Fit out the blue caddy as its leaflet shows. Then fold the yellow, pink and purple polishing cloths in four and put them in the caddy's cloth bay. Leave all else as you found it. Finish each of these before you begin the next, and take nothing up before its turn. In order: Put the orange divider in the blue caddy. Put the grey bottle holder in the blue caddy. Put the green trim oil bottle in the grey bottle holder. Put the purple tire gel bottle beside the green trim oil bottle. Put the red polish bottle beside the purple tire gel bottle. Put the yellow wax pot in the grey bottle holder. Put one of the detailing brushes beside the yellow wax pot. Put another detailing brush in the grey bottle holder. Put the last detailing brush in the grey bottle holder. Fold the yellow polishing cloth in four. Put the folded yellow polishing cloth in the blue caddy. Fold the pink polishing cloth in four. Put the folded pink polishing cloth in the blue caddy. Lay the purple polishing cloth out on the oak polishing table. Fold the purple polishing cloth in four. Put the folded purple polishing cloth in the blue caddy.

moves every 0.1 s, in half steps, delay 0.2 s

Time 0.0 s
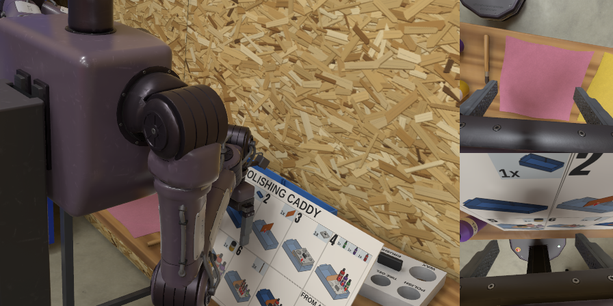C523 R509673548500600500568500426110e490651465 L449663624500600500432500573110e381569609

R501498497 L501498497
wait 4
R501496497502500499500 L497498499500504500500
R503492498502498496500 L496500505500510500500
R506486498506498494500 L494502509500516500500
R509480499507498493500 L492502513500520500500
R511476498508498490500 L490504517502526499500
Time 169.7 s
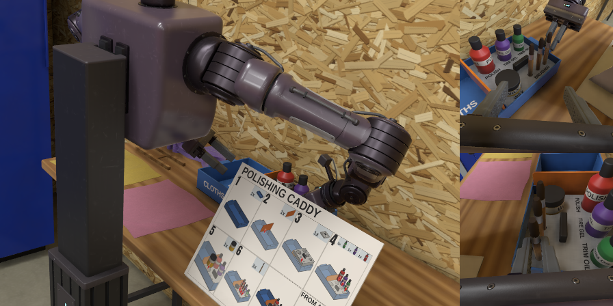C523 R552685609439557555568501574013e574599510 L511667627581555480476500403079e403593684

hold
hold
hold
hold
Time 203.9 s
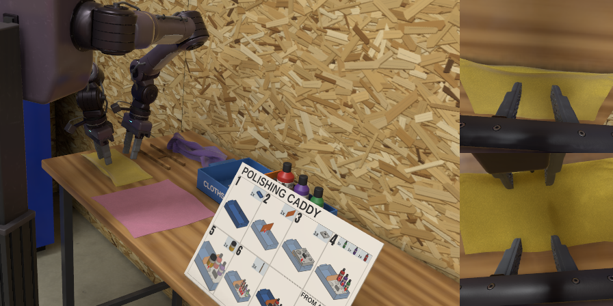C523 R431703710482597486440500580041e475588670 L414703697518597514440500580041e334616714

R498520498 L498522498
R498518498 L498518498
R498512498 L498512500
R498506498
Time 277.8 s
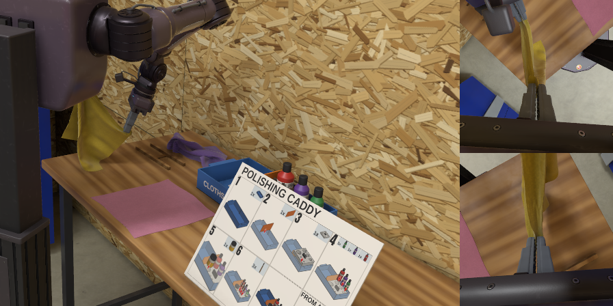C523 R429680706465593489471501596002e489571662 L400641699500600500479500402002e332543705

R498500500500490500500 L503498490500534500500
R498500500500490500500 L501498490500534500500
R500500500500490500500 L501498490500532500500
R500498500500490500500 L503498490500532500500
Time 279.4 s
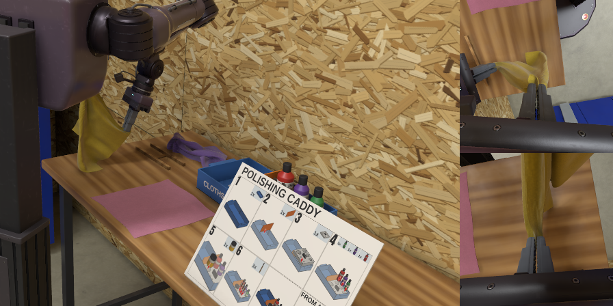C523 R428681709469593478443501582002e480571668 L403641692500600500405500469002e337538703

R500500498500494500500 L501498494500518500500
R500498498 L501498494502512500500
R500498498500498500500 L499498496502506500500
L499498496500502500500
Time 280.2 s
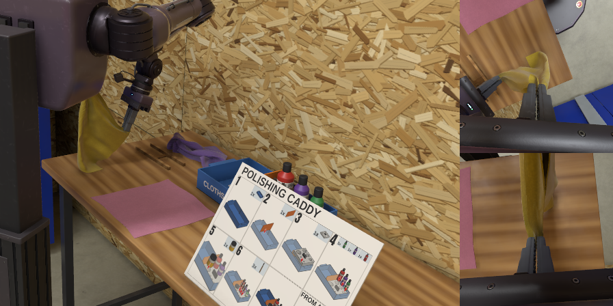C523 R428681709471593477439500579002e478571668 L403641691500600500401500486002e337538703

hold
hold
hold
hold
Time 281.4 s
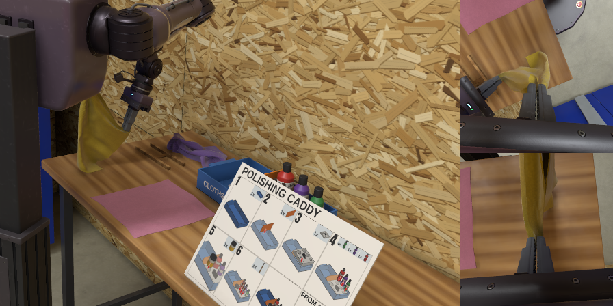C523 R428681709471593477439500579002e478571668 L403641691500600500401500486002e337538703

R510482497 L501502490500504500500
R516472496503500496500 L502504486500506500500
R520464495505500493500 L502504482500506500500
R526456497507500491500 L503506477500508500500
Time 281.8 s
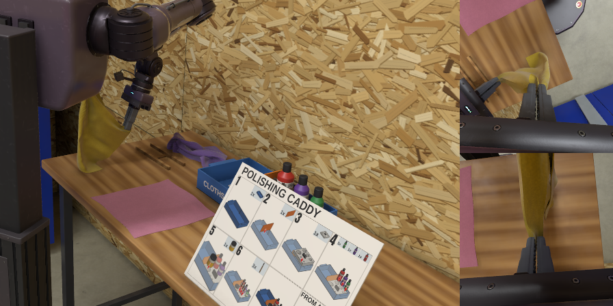C523 R429678709472593478439501579002e480568667 L403641690500600500401500488002e338538703

R530448496509500491500 L505508473502510500500
R533446494509500491500 L504510471502510500500
R535448491507500489500 L504510469502508500500
R535450489507498489500 L506510467502508498500
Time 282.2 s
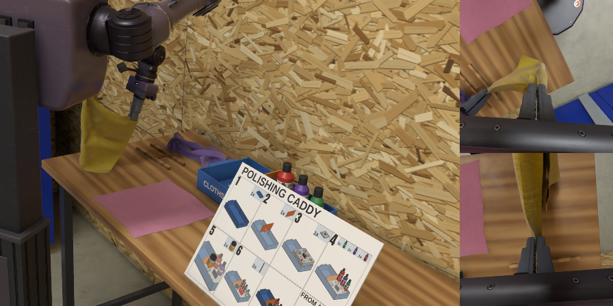C523 R435668709478596484439499579002e484559662 L404643685500600500400500495002e342538703

R534450485507498489500 L507510463501508496500e524498497
R536452481507500491500 L509508461503506496500e528498496
R536454479507500491500 L511508460505506495500e530502498
R534462479507500491500 L511508462503506496500e528504498
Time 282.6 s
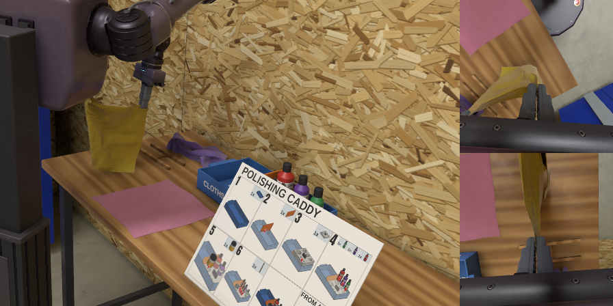C523 R443657706486598489439500579002e489550656 L406645678502600502400502500002e347538703

R528468482505500493500 L510506468503504496500
R519476487503500496500 L505506477503502496500
R513484490501500496500 L502504484
R507492495 L499502490
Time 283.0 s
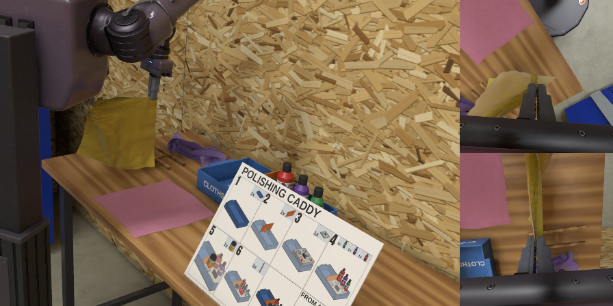C523 R450649702491599494439500579002e492544649 L408647671506600505400506504002e353538702

L495500495
hold
R498498500
hold
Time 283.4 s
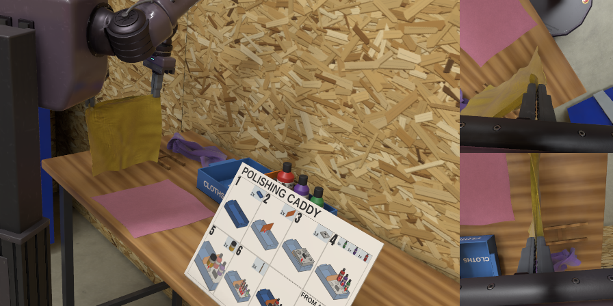C523 R451648702493600494439500579002e493544648 L409648669507600506400507504002e354538702

L496500497500500500500
hold
hold
hold
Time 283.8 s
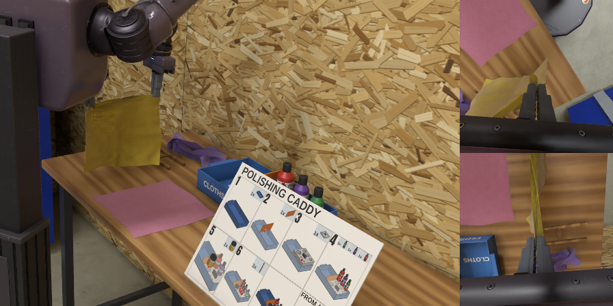C523 R451648702493600494439500579002e493544648 L409648669507600506400507504002e354538702

hold
hold
hold
hold
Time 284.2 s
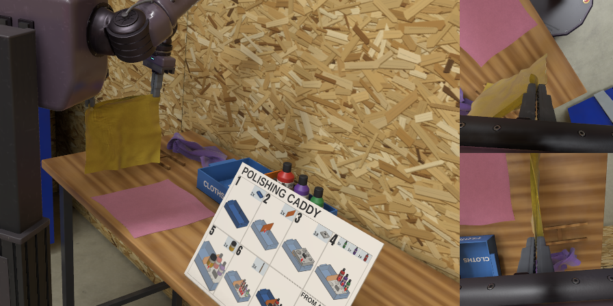C523 R451648702493600494439500579002e493544648 L409648669507600506400507504002e354538702

hold
hold
hold
hold
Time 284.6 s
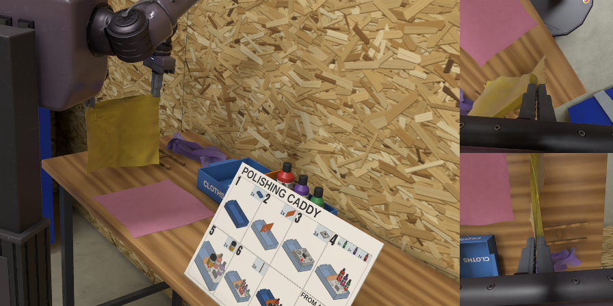C523 R451648702493600494439500579002e493544648 L409648669507600506400507504002e354538702

hold
hold
hold
hold
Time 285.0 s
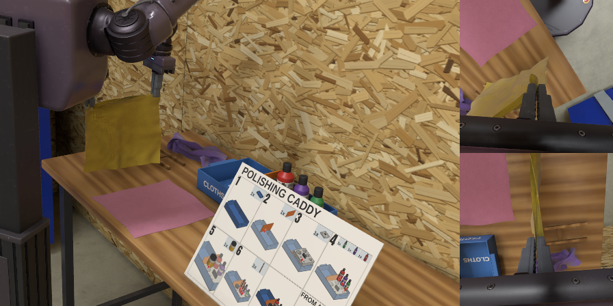C523 R451648702493600494439500579002e493544648 L409648669507600506400507504002e354538702

hold
hold
hold
hold
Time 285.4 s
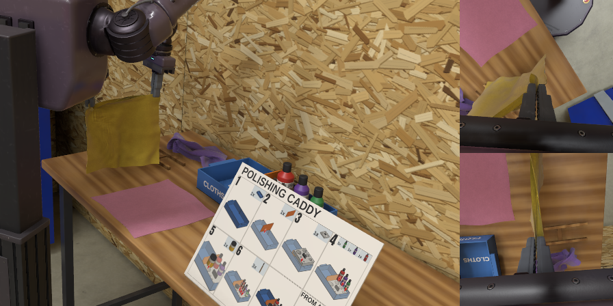C523 R451648702493600494439500579002e493544648 L409648669507600506400507504002e354538702

hold
hold
hold
hold
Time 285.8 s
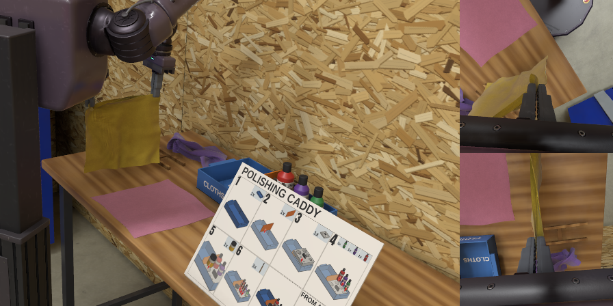C523 R451648702493600494439500579002e493544648 L409648669507600506400507504002e354538702

hold
hold
hold
hold
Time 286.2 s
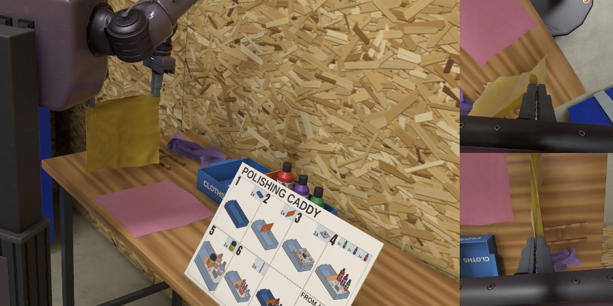C523 R451648702493600494439500579002e493544648 L409648669507600506400507504002e354538702

hold
R495500507 L492498503
R488500514 L485498510
R480500519 L478500517498498500500
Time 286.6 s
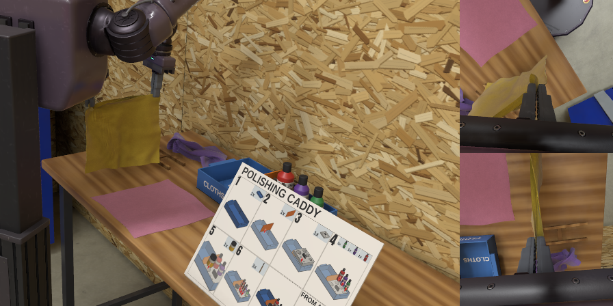C523 R451648702493600494439500579002e492544649 L409648669507600506400507504002e354538702

R475498525 L473500524498496500500
R468498534 L466500533498494500500
R463498539502500500500 L462500537500494500500
R461500541 L461500539500494502500
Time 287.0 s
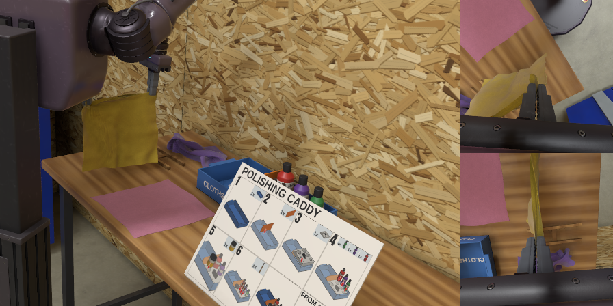C523 R446647708493600494439500579002e487545654 L404648675508600505400508502002e345539704

R463500541502500498500 L463498539498494502500
R465500539 L463498539498494500500
R465498539 L463500539500494500500
R464500537 L464500537500494500500e453506492
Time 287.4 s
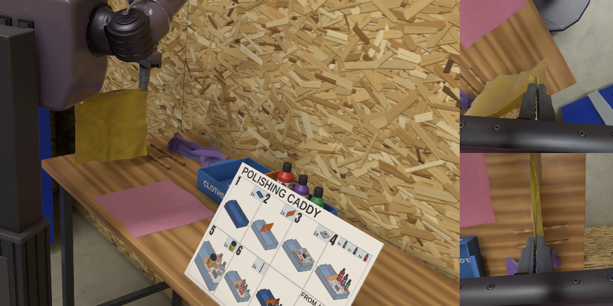C523 R438648717494600494439500579002e478547661 L396648685507600505400508497002e332540704

R468502534 L468502534500492502500
R474504530 L472504532500492500500
R477506527 L476506529500492500500
R481508523 L481508523500492500500
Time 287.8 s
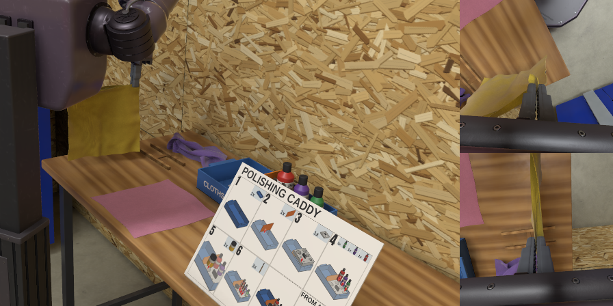C523 R431648725494600494439501579002e471549665 L390648692507600505401508493002e324541703

R486510518 L484510516500494500500
R493512509 L491512509500496500500
R498512502 L496512503500496502500
R505510495 L503510494500498502500
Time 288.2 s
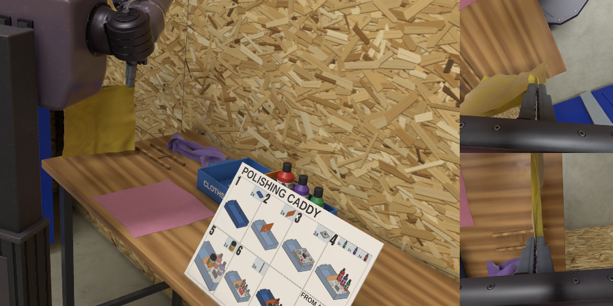C523 R427651730494600494439501579002e464553669 L385651698508600505401508487002e317545703

R511510489 L508510487500502500500
R514512480e512500496 L514512480500504500500
R517512476e517496494 L515512476500504502500
R519510475 L519510473500506500500
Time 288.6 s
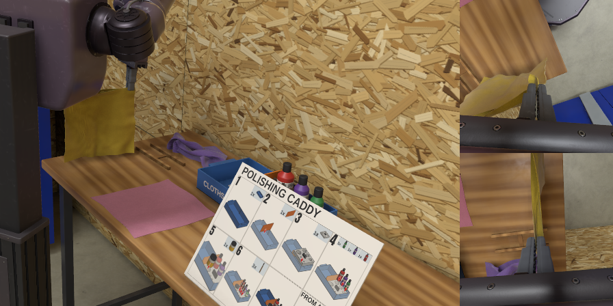C523 R428654728494600495439500579002e466553669 L387654696507600505401508488002e320546704

R521510475 L519510473500508500500
R521510473 L519510473500506500500
R521510473 L519510473500506500500
R519510473 L519512473500508502500
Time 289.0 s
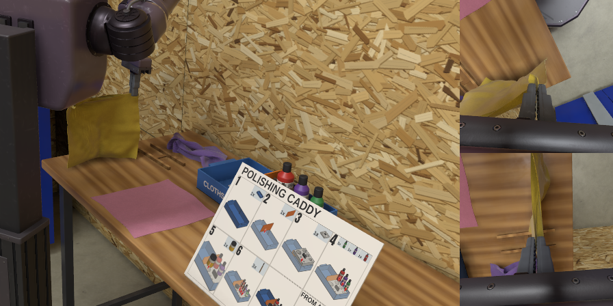C523 R432656723494600495439500579002e471553667 L391656691507600505401508493002e328546707

R519512473 L519512473502506502500
R519514473 L519514473502504500500
R519516473 L519516473500506500500
R519518475 L517518474e541508505
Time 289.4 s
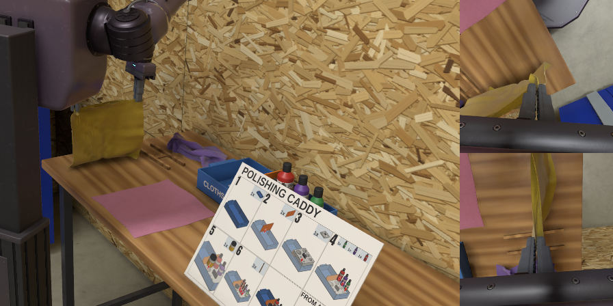C523 R436659718494600495439500579002e477553664 L395660686507600505400507498002e337548709

R519522475 L517520476500502500500
R517524476 L517524476500502500500
R517524476 L517526474
R517524476e526528495 L517526476500502500500
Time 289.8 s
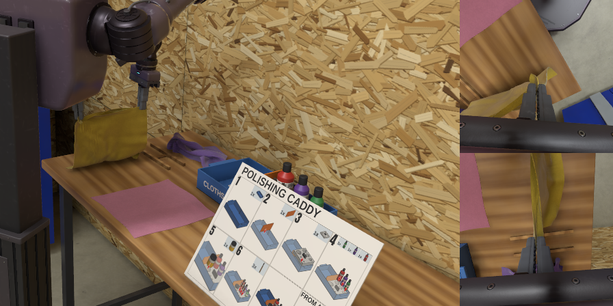C523 R440665713494600495439500579002e481555663 L399665680507600505400507500002e346550710

R517526476 L515526476
R517526476 L517526476
R517526476 L517526476500502500500
R517526476e523522491 L515524476
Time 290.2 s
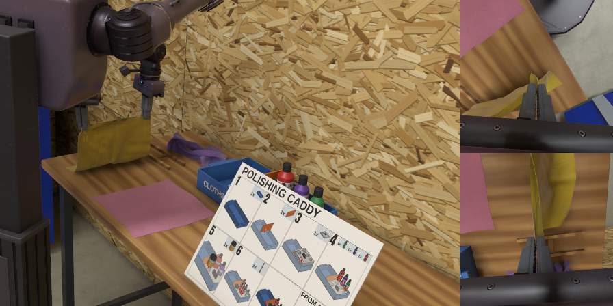C523 R444670708494600495439500579002e487559661 L403671676507600505400506501002e355556710

R515524476e525530491 L515524476
R515524476e523528491 L515526474500502500500
R517526478e517520492 L515526476
R517526478e513512492 L515526476
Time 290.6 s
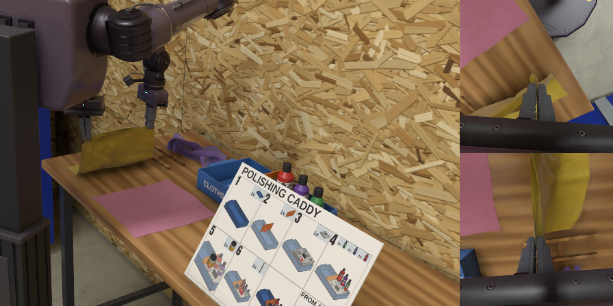C523 R448676703493600495439500579002e492565659 L407677670506600505400506502002e364561710

R515526476e513512492 L515526476500502498500
R515524476e519524489 L515524476
R515524478e523532487 L515524476500502500500
R514522480e519526487 L513522478
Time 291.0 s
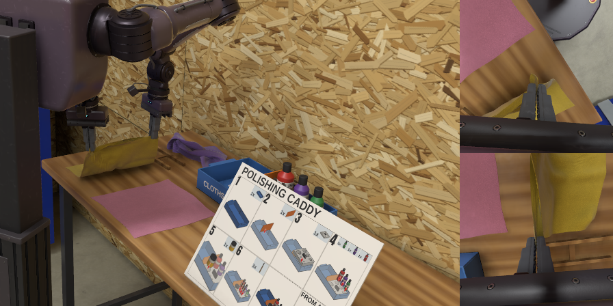C523 R452683698494600495439500579002e496568656 L410683666507600505400507503002e371567708

R512518482e509518493 L510518483
R506512487e507510495 L506512487
R503508494e502504500 L503508492
R499504496
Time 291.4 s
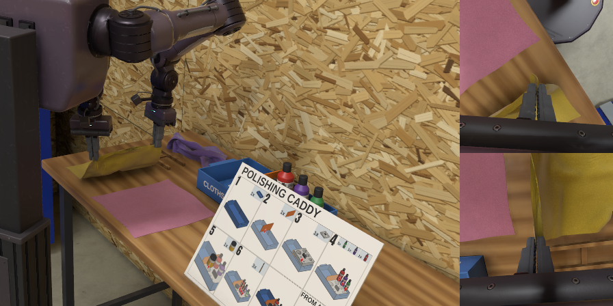C523 R455687694493600495439500579002e499573654 L413687662507600505400507504002e377571706

L498502498
L498500498500502500500
hold
hold
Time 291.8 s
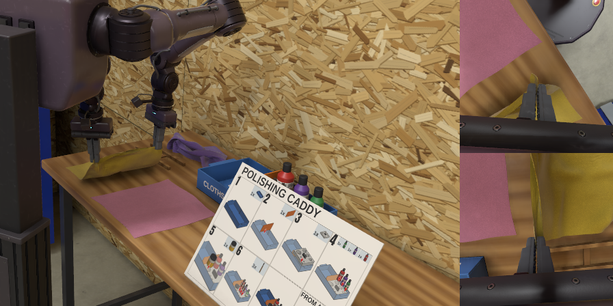C523 R455688694494600495439500579002e499573654 L414688662507600505400507504002e377572706

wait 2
R496498501 L496498499
hold
R496498499 L496500501
R496498499502500500500
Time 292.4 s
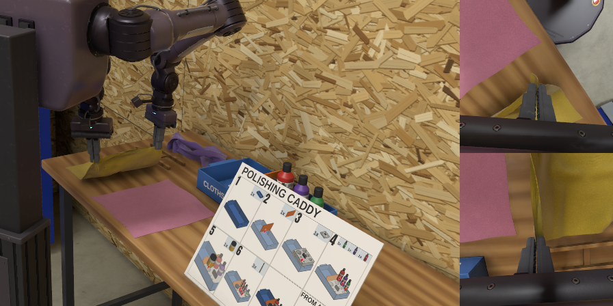C523 R455688694494600495439500579002e499573654 L414688661507600505400507505002e377572706

hold
hold
R503498494 L501498494
R507498489 L505496489
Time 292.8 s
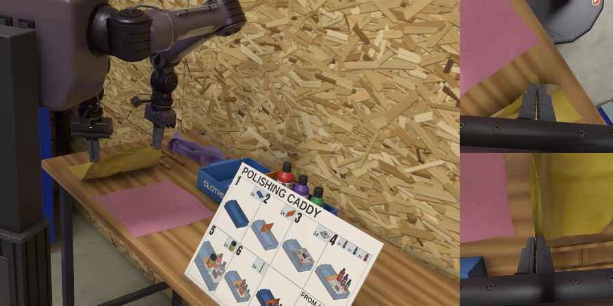C523 R455688694494600496439500579002e499573654 L413688662507600505400507505002e377572706

R512496482 L510496483
R515496478e518506482 L515496478502498500500
R515496478498500500500e521508479 L517496478
R515496478e519510479 L515496478
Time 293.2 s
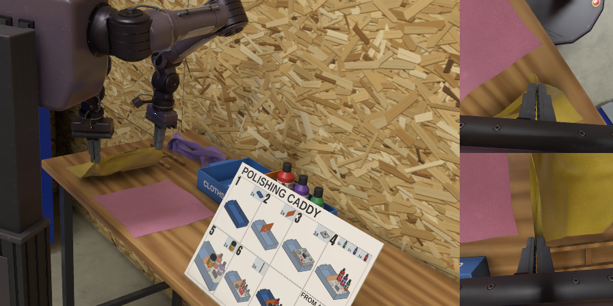C523 R457687691494600496439500579002e502573650 L415687659507600505400507505002e381572704

R515494478 L516496480
R514494480 L514494480e509514495
R512496484 L510494483e504522499
R508498487 L506498487e496522503
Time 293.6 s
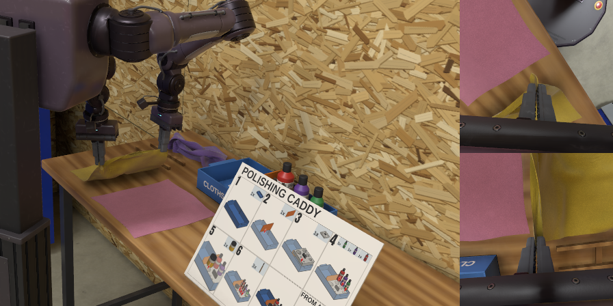C523 R461686687493600495439500579002e507573646 L420686655507600506400506504002e384574702

hold
hold
hold
hold
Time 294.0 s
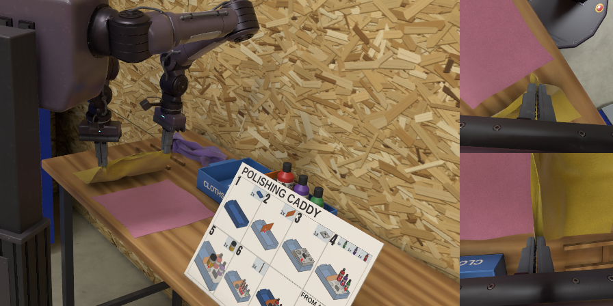C523 R463686685493600495439500579002e508573644 L421686653507600506400507504002e385577702

R496498503 L494500503
R495500505 L493500507
R491502509 L487502512
R488502514 L484504516
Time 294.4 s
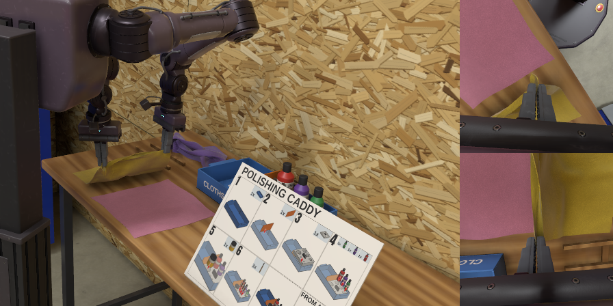C523 R462686685493600495439500579002e507573645 L421686653507600506400507504002e384577702

R484502518500502500500 L481504523
R482504520 L479504525
R482506518 L477506525
R484504520502502500500 L477506525
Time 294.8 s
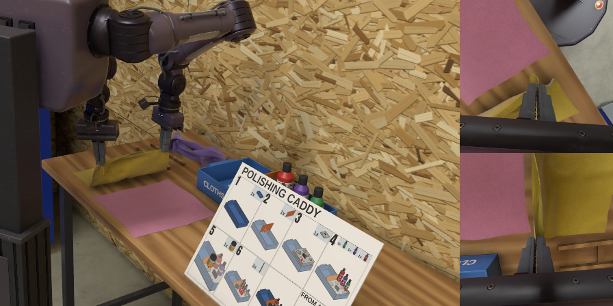C523 R460687689493600494440500580002e504575648 L418687658507600506400507504002e379576705

R484506520 L479506525
R484508520500502500500 L479508525498502498500
R484510520498502498500 L479512523
R482512520497500496500 L479514523498500498500
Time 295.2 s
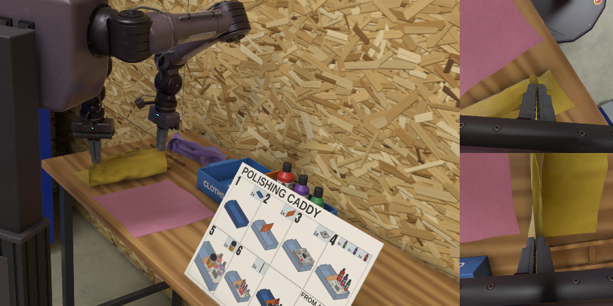C523 R457689694493600495441500580002e501577652 L414689664507600505400507504002e373575709

R482514520497500496500 L481516521496500497500
R484516520496500497500 L481518521496500497500
R484518518496500497500 L482518518496500497500
R482520518496500497500 L482520518496500497500
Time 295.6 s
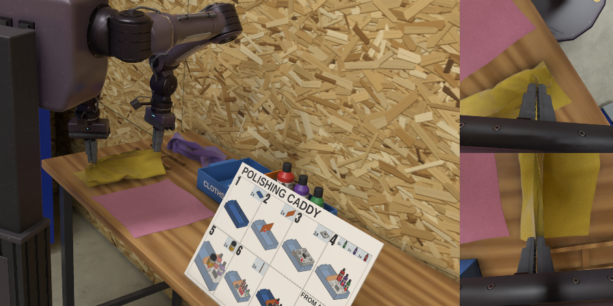C523 R453692699494600492441503581002e495580658 L410692669509600503401509504002e365576712

R484520518496500497500 L484520518496500497500
R486520518495500495500 L484520516494500497500
R486520516495500495500 L484520516494500497500
R486520516497500496500 L486520516496500497500
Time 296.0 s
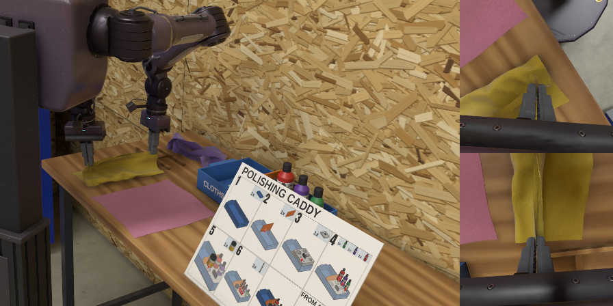C523 R450697703497599488441508581002e487584664 L406697674512599499401512504002e358578714

R488520514497500496500 L486522514496500497500
R490520513496500497500 L487520512496500497500
R491518511496500497500 L487518512
R491516511497500496500 L489518511498500498500
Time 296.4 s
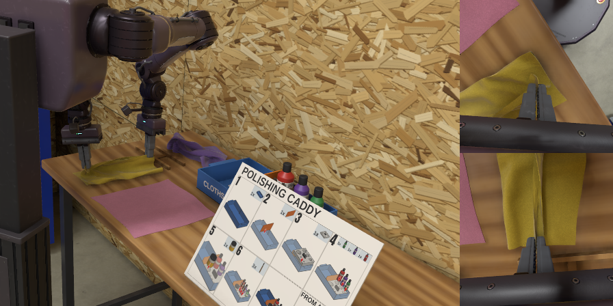C523 R447702707500599485442512580002e479588668 L403702678514599495401515503002e352580715

R491516511497500496500 L489518511496500497500
R491514511 L491514509
R493510507498500498500 L493510507498500498500
R494508503e476520503 L495508505
